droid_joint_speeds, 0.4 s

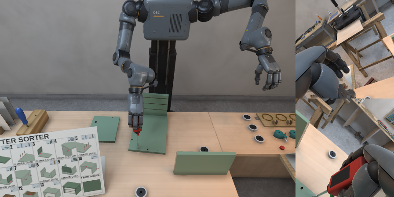R joints 30 16 -24 85 5 -72 31, 681 -154 207, 4 -5 -100, 100 0 4, 35, tips 7 21 122, 26 70 124, 6 75 124, -14 65 120. L joints 57 109 -78 124 47 -40 75, 555 422 338, 11 3 -99, -96 -26 -11, 36, tips 17 -21 124, 26 -73 125, 6 -73 124, -15 -74 121. Torso joints 756. Base. Camera 1287 -111 830, -78 0 -62, -1 100 1

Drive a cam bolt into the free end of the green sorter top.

[0.01, -0.01, 0.00, -0.01, -0.01, -0.01, 0.01, 0.80, 0.000, 0.000, 0.000, 0.000, 0.000, 0.000, 0.000, 0.000, 0.000, 0.000, 0.004, 0.004, 0.00, 0.00, 0.00, 0.00, 0.00, 0.00, 0.00, 0.62, 0.000, 0.000, 0.000, 0.000, 0.000, 0.000, 0.000, 0.000, 0.000, 0.000, 0.000, 0.000, 0.000, 0.000, 0.000, 0.000]
